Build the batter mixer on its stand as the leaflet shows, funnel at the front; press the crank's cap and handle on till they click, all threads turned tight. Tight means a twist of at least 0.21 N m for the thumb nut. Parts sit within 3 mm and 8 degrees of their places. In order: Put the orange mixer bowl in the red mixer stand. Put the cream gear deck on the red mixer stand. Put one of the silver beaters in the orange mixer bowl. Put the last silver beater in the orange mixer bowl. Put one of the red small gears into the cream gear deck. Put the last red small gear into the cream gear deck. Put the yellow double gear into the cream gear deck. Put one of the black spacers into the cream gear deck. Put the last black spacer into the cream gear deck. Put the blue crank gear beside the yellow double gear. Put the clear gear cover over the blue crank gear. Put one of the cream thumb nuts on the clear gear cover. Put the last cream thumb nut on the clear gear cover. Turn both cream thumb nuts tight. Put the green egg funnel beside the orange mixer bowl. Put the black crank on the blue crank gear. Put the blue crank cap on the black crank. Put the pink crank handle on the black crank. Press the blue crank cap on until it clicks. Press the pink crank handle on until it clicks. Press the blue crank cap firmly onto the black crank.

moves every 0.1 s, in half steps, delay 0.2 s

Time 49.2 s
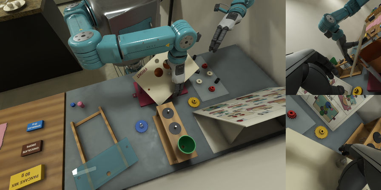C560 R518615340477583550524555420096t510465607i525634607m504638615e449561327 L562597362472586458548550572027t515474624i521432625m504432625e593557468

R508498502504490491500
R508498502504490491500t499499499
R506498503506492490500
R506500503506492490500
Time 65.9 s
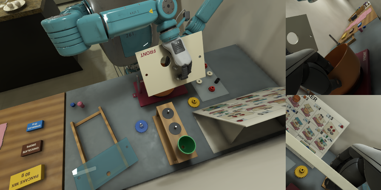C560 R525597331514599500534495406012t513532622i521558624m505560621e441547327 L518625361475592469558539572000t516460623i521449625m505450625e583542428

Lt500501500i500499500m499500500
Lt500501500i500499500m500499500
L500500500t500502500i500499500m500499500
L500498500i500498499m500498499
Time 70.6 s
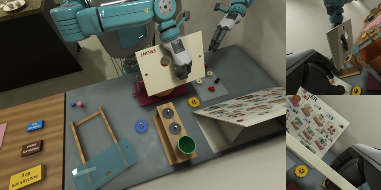C560 R525597331514599500534496406012t513532622i521558624m505560621e436551348 L562597362472587459548549572028t516475625i521432625m504431625e586560469

R509498475 L509500475 B487502500
R508498477 L508500477 B488502500
R507498478 L509500479 B490502501
R509498482 L509500482 B491502500
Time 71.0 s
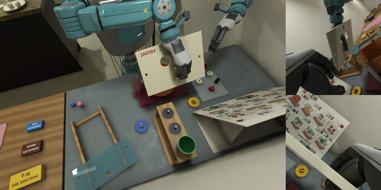C560 R524597331514599500534496406012t513532622i521558624m505560621e436553354 L562597362472587459548549572028t516475625i521432625m504431625e583561468

R508500485 L506500486 B492502500
R503498489e504498503 L502500487 B493501500
R502498492e506494503 L504500491 B495501500
R502498495 L503500494 B497501500
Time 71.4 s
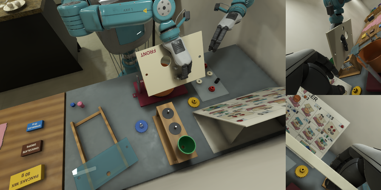C560 R525597331514599500534496406012t513532622i521558624m505560621e436553358 L562597363472587459548550572028t516475625i521432625m504431625e581561468

hold
R501498497
R499498498
hold
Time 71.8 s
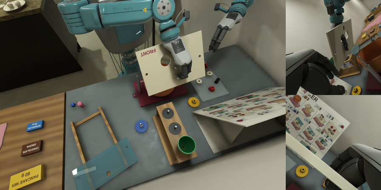C560 R525597331514599500534495406012t513532622i521558624m505560621e436553359 L563597363472587459548550572028t516475625i521432625m504431625e580562468

hold
R496498502493500499500
R493498504485502497500
R490498507477502494500t503537482
R487498509470502491500
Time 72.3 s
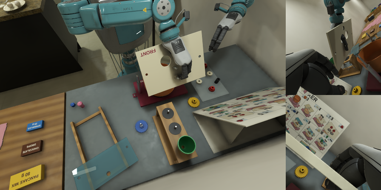C560 R524597331515599497534492406012t513532622i521558624m505560621e435552359 L563597363472587459548550572028t516475625i521432625m504431625e580562468

R485496510466502491500
R485496510464502492500
R484498513463502490500
R484500513465502489500e498496501
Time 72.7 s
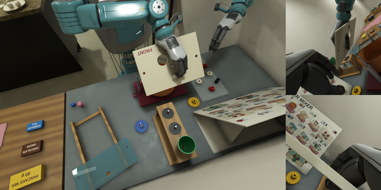C560 R522596332521594474531469410011t513532622i521558624m505560621e431551358 L563597363472587459548550572028t516475625i521432625m504431625e580562468

R484502513466502491500e506498503
R484504513464504492500e514504504
R484510513464504492500e518510504
R484512513466502491500e521512505
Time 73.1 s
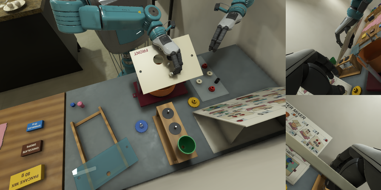C560 R518596334527580447525441423011t513532622i521558624m505560621e432551358 L563597363473587459548550572028t516475625i521432625m504431625e580562468

R487512514471502493500
R489510513477502494500
R491510509482502496500
R492512506482502496500e511526499
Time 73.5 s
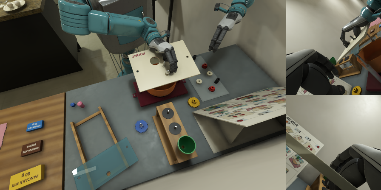C560 R516598336531566432520425436011t513532622i521558624m505560621e436554359 L563597363473587459548549572028t516475625i521432625m504431625e580562468

R494508506485502497500e507532496
R494508506490502498500e503524496
R496504505495500498500e501518497
R498500501e495514496
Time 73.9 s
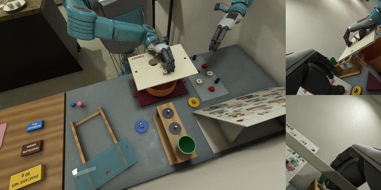C560 R514600337532557424517418446011t513532622i521558624m505560621e437560358 L563597363473587459548550572028t516475625i521432625m504431625e580562468

Re493510495
hold
hold
hold
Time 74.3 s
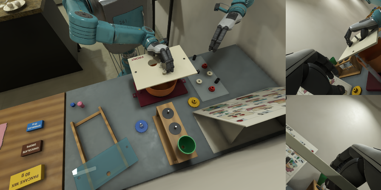C560 R514600337533555423516417447011t513532622i521558624m505560621e437562357 L563597363473587459548550572028t516475625i521432625m504431625e580562468

R501504502499500503500
R502506504e502512499
R503508505499500503500e498520496
R502508504500500504500e495518496
R502506504
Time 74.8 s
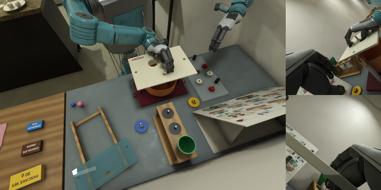C560 R514601338532555423517417448011t513532622i521558624m505560621e437564357 L563597363472587459548550572028t516475625i521432625m504431625e580562468

R502504504499498503500
R501502502
hold
R498500501
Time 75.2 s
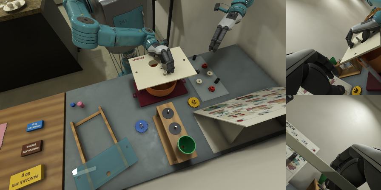C560 R515603338531555423519417448011t513532622i521558624m505560621e437566357 L563597363473587459548550572028t516475625i521432625m504431625e580562468

hold
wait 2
R501502502
R501504502
R500506500
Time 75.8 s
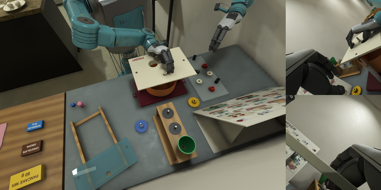C560 R515603338531555423519417448011t513532622i521558624m505560621e437566357 L563597363473587459548550572028t516475625i521432625m504431625e580562468

R500504500
R500502500
hold
R500500500
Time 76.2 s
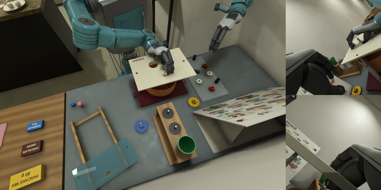C560 R515604338531555423519417448011t513532622i521558624m505560621e437567357 L563597363473587459548550572028t516475625i521432625m504431625e580562468

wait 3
R500500500
R498502501502500499500
R499504503
R500502500502500499500
R500502500
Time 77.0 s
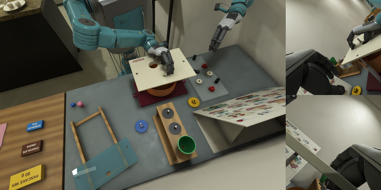C560 R515605338532555423519417448011t513532622i521558624m505560621e437567357 L563597363473587459548550572028t516475625i521432625m504431625e580562468

R500502500e496512497
R500502500500500500500e496518497
R500500500e494516497
hold
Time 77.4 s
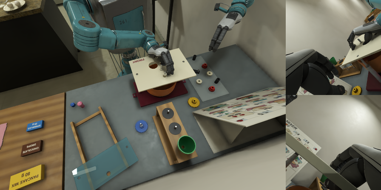C560 R515606338532555423518417448011t513532622i521558624m505560621e436570357 L563597363472587459548550572028t516475625i521432625m504431625e580562468

hold
hold
R498506501502500499500
R498514501501500497500
R500518500
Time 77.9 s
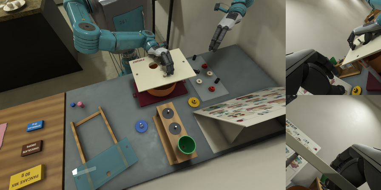C560 R515606338532555423518417447011t513532622i521558624m505560621e436571356 L563597363473587459548550572028t516475625i521432625m504431625e580562468

R500520500
R501522502
R501528502
R500530500e496536500
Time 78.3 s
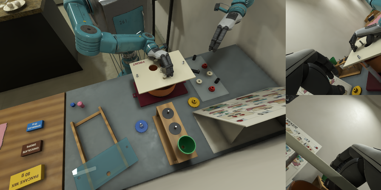C560 R515610338533555423517417448011t513532622i521558624m505560621e436575357 L563597363473587459548550572028t516475625i521432625m504431625e580562468

R498528501
R498522501
R500514500
R500508500
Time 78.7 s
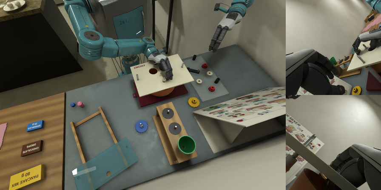C560 R515616338533555423517417448011t513532622i521558624m505560621e436581357 L563597363473587459548549572028t516475625i521432625m504431625e580562468

hold
hold
hold
R500500500t501520493i500494498m500493498
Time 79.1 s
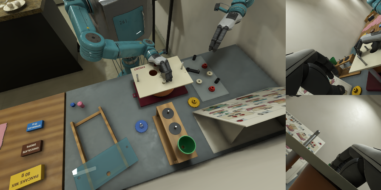C560 R515618338533555423517417448012t513531622i521558624m505560621e436582357 L563597363473587459548550572028t516475625i521432625m504431625e580562468

R500502500t499500500i500499500m500499500
Rt500499500i500501500m500501500
R501502502500500500500i500502500m500502500
Rt500501499i500503500m500503500
Rt500500499i500503500m500503500
Rt501492501i500514501m500511503
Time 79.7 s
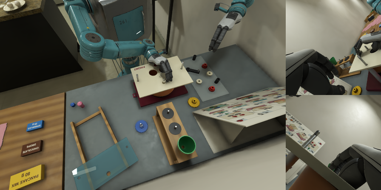C560 R515618338533555423517417447018t513528622i521561624m505562621e436582357 L563597363473587459548550572028t516475625i521432625m504431625e580562468

Rt502482502i500523501m500518504
Rt502474501i500525500m499522503
Rt503469499i500519500m499521501
Rt502468496i500515500m500520500
